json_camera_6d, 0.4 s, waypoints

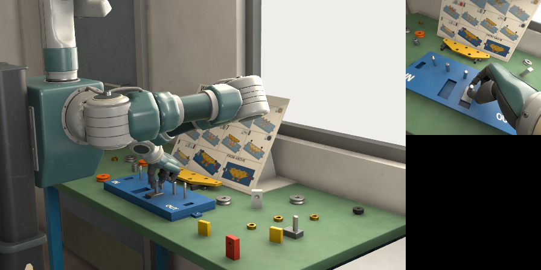R -133 142 1747, -24 82 52, 76 -17 62, 1, tips 15 35 124, 17 57 126, 6 46 63, -10 43 56, -22 41 51. Base. Camera 602, -2 -97 -23
{"arm": {"position": [-0.133, 0.142, 1.747], "rotation": [-0.599, -0.543, 0.589, 0.765, -0.171, 0.621], "gripper": 0.001, "thumb": [0.015, 0.035, 0.124], "index": [0.017, 0.057, 0.126], "middle": [0.006, 0.046, 0.063], "ring": [-0.010, 0.043, 0.056], "little": [-0.022, 0.041, 0.051]}, "base": [0.000, 0.000, 0.000]}

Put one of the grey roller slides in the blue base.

{"arm": {"position": [-0.133, 0.145, 1.751], "rotation": [-0.613, -0.499, 0.613, 0.763, -0.169, 0.624], "gripper": 0.000, "thumb": [0.018, 0.053, 0.118], "index": [0.019, 0.040, 0.119], "middle": [0.006, 0.045, 0.063], "ring": [-0.010, 0.043, 0.056], "little": [-0.021, 0.041, 0.051]}, "base": [0.000, 0.000, 0.000]}
